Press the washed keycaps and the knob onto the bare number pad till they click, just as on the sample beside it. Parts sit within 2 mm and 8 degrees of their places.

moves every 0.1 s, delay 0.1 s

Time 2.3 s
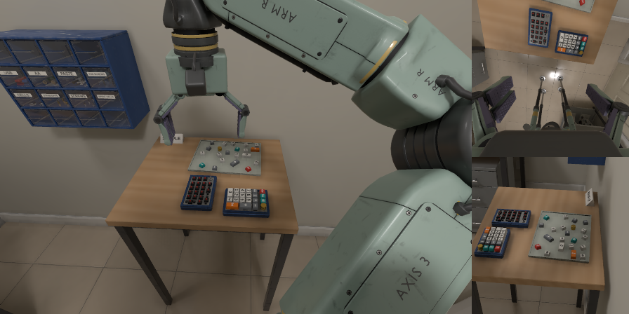C538 R486553333500600500600500510120e557529292

hold
B504497500
B514491500
B528482500
B540474500
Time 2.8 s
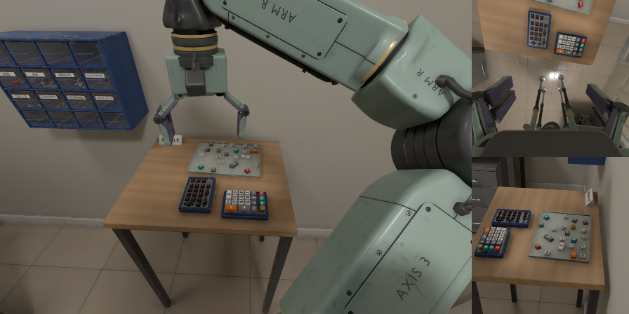C538 R486552333500600500600500510120e558529293

B547469500
B547468500
B544470500
B534477500
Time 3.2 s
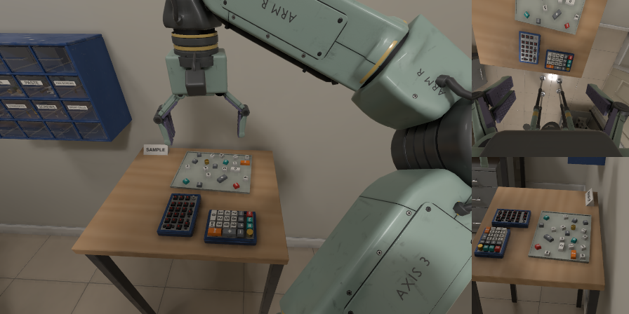C538 R486553333500600500600500510120e557529292

B522486500
hold
hold
hold
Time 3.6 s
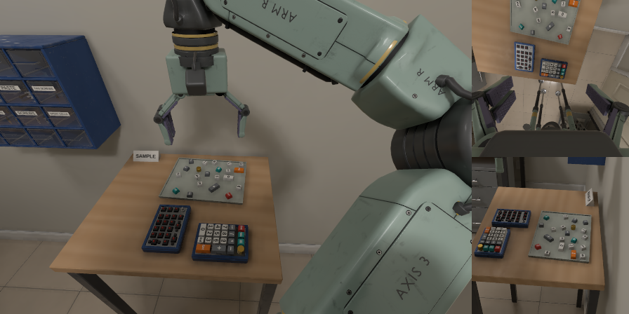C538 R486553333500600500600500510120e557529292

hold
hold
hold
hold
R502505503500501500460
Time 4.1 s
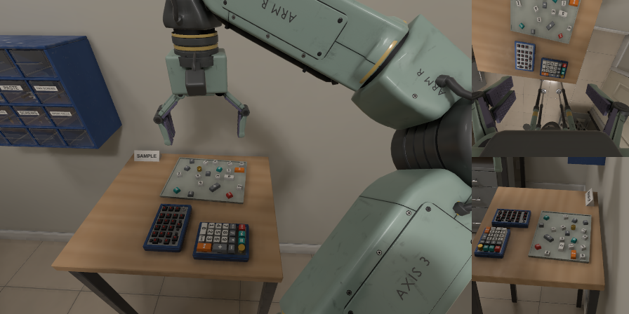C538 R486553333500600500600500510120e557529292

R504514509500502500460
R510533520500506500460
R516552532500509500460e513522506
R522570543500513500460e515529508
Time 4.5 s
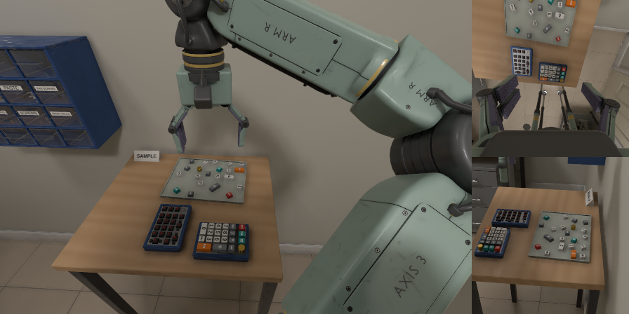C538 R489562339500600500600500504103e559532293

R524579549500514500460e514534511
R525586551501515500460e512538514
R524586548501514500460e509539515
R519574538501511500460
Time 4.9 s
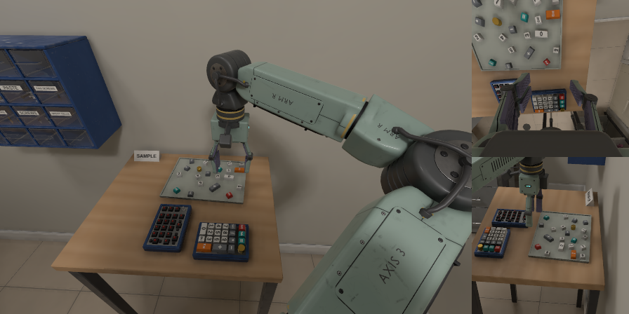C538 R500600360500600499598500481062e565550300

R513554527502507500460
R507535516502504500468
R503519507
R501508501
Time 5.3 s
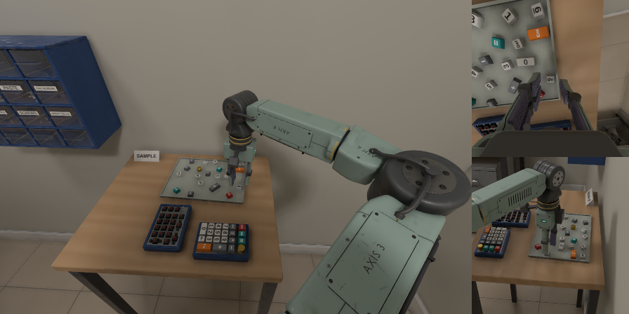C538 R503616368500600499597500475030e566557303

R500504500
hold
hold
hold
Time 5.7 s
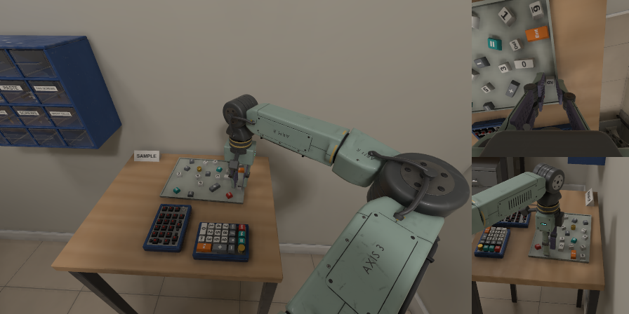C538 R503617368500600500597500475021e566558303

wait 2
R500505500
R499510499
R499510499
R500505500500500500491
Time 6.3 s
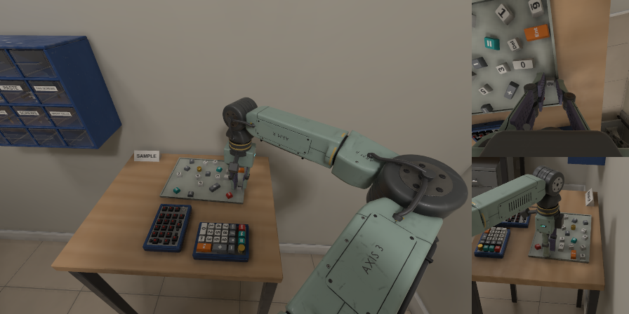C538 R503620368500600500597500475021e566560303

hold
R500501500
hold
hold
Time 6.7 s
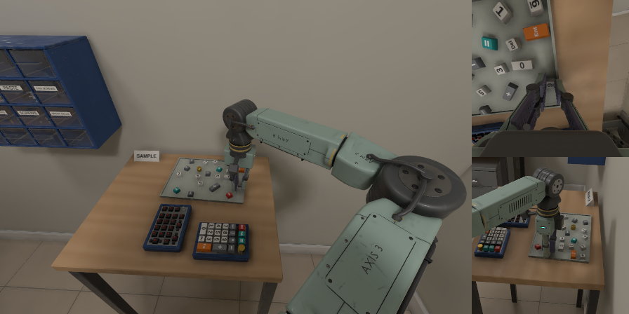C538 R503621368500600500597500475016e567560303

R500500500500499500495
hold
R500495500500500500500
R499488499500501500500
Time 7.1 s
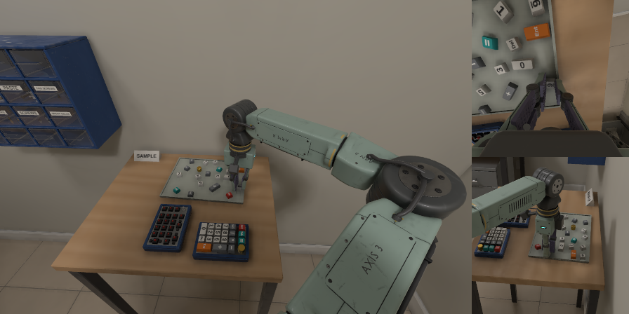C538 R503620368500600500597500476015e566560303

R495480496500505500500
R488477491500510500500
R475479482500521500500
R463484473499531500500
